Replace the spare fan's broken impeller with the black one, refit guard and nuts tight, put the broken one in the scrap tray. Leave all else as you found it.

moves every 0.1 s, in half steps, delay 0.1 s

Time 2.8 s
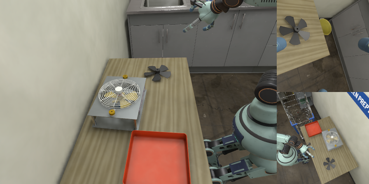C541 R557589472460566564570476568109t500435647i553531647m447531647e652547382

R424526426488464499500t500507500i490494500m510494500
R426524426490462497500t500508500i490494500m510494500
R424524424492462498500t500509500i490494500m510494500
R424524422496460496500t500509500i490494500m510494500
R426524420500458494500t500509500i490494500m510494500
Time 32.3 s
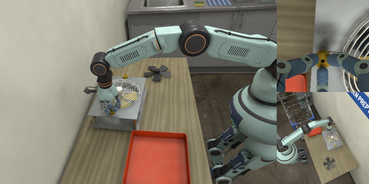C541 R456657400499600500545500589015t500485647i513509646m487507646e541574402

R500508500500386500500m500502501
R500508500502386500500
R500508498502388500500
R500508498500388498500
R500508500500388498500m499503501
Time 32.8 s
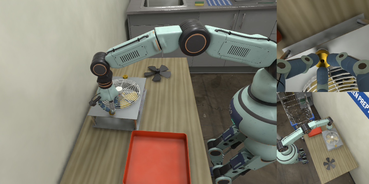C541 R456657400499600501446499584014t500485647i513508647m487507646e542573402

R500508500500386498500i501499500
R500508500500388498500i501499500
R500508500500388500500
R500508500500388500500
R502508500502388498500m499504501
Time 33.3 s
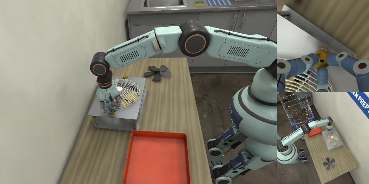C541 R456657400499600500401499485014t500485647i513507646m487506646e541574402

R500508500502388498500
R500508502500386500500i501500501
R500508502500386500500
R502508502502388500500
R502508502502388500500m500499500
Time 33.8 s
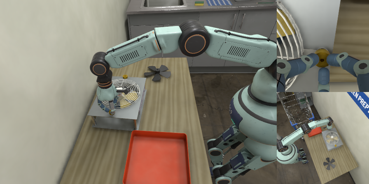C541 R456657400499600500453499412015t500485647i513508646m487510647e541574402

R500508502502388500500i502499501m500498500
R498508502502388500500
R500508502502388500500
R500508502502388500500i502498501
R498508502502386500500
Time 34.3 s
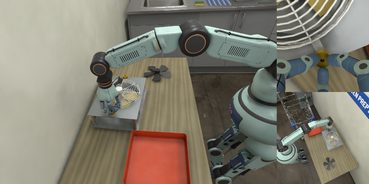C541 R456657400499600500553500415015t500485647i513509646m486508647e541574402

R498508502500390500500
R498508500500406500500
R498508500500426500500
R498508500500456500500i503497501
hold
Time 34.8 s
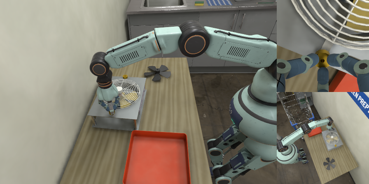C541 R456657400500600500598500482015t500485647i513508646m486508647e541574402

hold
hold
hold
hold
hold
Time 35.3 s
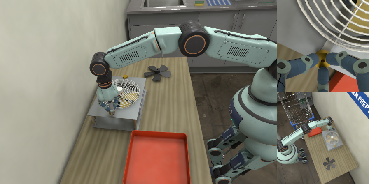C541 R456657400500600500599500484015t500485647i514506646m486508647e541574402

R498506500i502501502
R498500500
R500494500500504502500
R500492500500528502500i500501501
R500492500500556500500i498501499
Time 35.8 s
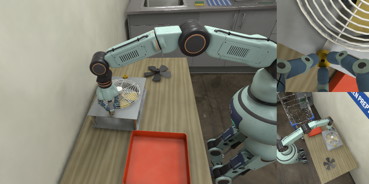C541 R456656400499600500598501480016t500485647i515507648m486508647e541573402

R500496500500582500500
R500498500500600500500
R500498500498608500500
R500498500498610500500
R500500500500610500500
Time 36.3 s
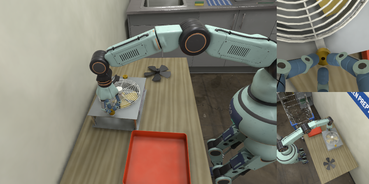C541 R456655400499600500549500413015t500485647i513507647m486508647e542573402

R500500500500610498500
R500500500500610500500
R500500500500612500500
R500500500498610500500
R500502500498610500500
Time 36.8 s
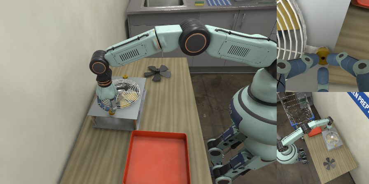C541 R456655400500600500450500414015t500485647i513507647m486508647e542573402

R500500500500610500500
R500500500500610500500
R500500500500610500500
R500500500498610500500
R500500500498608500500
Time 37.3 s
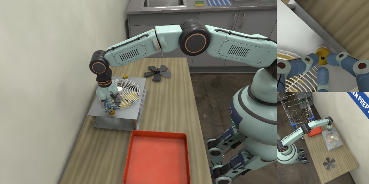C541 R456655400499600500400499510015t500485647i513507647m486508647e542573402

R500500500500610500500
R500500500500610500500
R500500500500610500500
R500500500498612500500
R500502500498610500500
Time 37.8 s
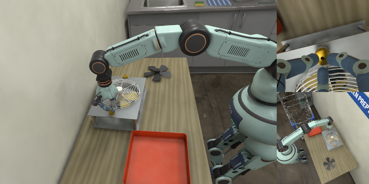C541 R456655400500600500449500586015t500485647i513507647m486508647e542573402

R500500500500610500500
R500500500500612500500
R500500500500610500500
R500500500500610500500
R500502500500610500500
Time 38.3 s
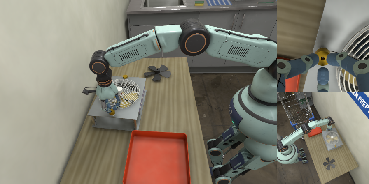C541 R456655400500600500548500588015t500485647i513507647m486508647e542573402

R500504500500608500500
R500504500500594500500
R500504500500572500500
R500510500500540500500
R500514500500510500500
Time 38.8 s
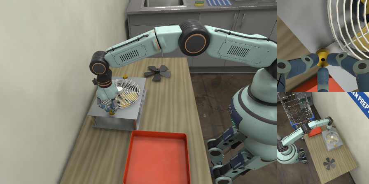C541 R456656400500600500597500523015t500485647i513507647m486508647e542573402

R500510500500474500500
R500508500500442500500
R500508500500414500500
R500508502500398500500
R500506502500388500500i499499499
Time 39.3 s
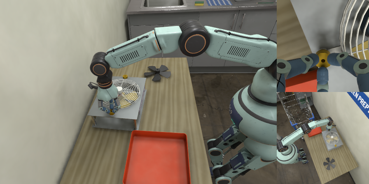C541 R456657400499600500577501564014t500485647i514508647m487507646e541574402

R498506500502386500500
R498506500502388500500
R498506500500388500500
R500506500500388500500i499499499m499502501
R500506500500386500500
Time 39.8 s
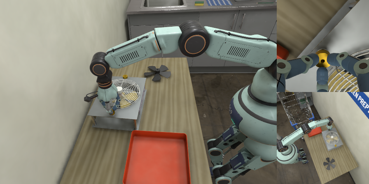C541 R456657400500600500485500599014t500485647i514508647m487506646e541574402

R498506500500386500500
R498506500500388500500m499503502
R500506500500388500500
R500506500500386500500
R500506500500388500500i499499500m500504502
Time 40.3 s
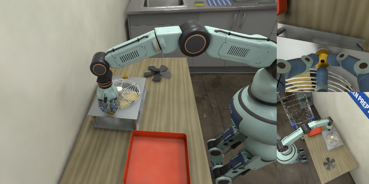C541 R456657400499600500407499537014t500485647i513508646m487506646e541574402

R500508500500386500500
R500508500500386498500
R500508498500388498500
R500508498500386500500m499504501
R500508498500388500500
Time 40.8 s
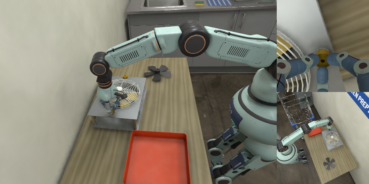C541 R456657400499600500421499438014t500485647i514508647m487507647e541574402

R500508500502388500500
R500508500502388500500
R500506500500388498500m498505502
R500506500500386498500i498500500
R500506500500388500500
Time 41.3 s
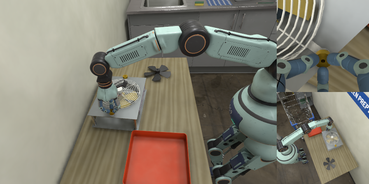C541 R456657400499600500513500401014t500485647i514508647m488508646e541574402

R500508498502386500500i497499499
R500508498502386500500m497504502
R502508500502390498500
R502508500500406498500
R500508500500426500500
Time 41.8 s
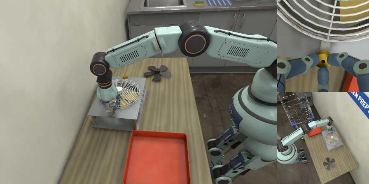C541 R456657400500600500591501459015t500485647i513508647m487508647e541574402

R500508500500456500500i498498499
Rm498503501
hold
R500508500500498500500
hold
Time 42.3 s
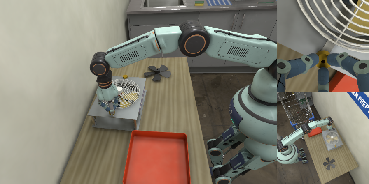C541 R456657400499600500599501484015t500485647i513508647m487508646e541574402

R500506500t500494500i504501499m492506501
R500500500t500487500i512506499m484510501
R500492498500502500500i514507499m483511501
R500490498500518500500i509505500m492504500
R502494500500536500500i503502501m500498500
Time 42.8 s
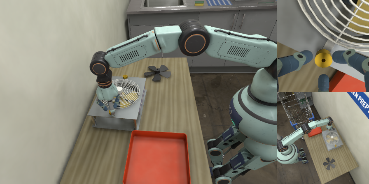C541 R456656400499600500598501482042t500473647i524513645m472518647e541573402

R500498500500544500500m503496499
R500498500500546500500
R500500500500546498500m502499500
R500502500500544498500
R500512500500528500500m501500500
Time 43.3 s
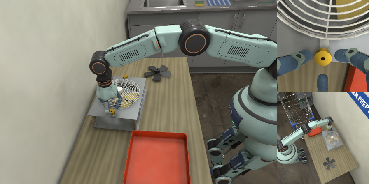C541 R456655400500600500582500443041t500472647i525514647m475514647e542573402

R500520500
R500522500
R500522500
hold
R500504500
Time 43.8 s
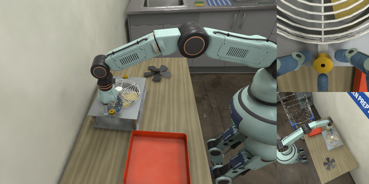C541 R456661400500600500578500437041t500472647i525514647m476514647e541575402

hold
hold
Rt500512500i490494500m510494500
hold
Rt500502499i497499499m503498499
Rt500504498i494497497m506497497
